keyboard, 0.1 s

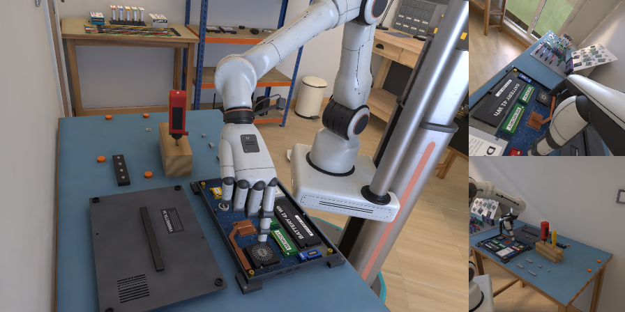R 94 479 555, 0 100 -1, 32 -1 -95, 97, tips 21 -13 176, 21 148 176, 9 62 106, -14 57 93, -30 55 84. Base. Camera 1345, 7 52 85, 99 -13 0

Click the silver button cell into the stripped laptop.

> a10 r2 w1 x20 thumb 0 3 0 index 0 -5 0
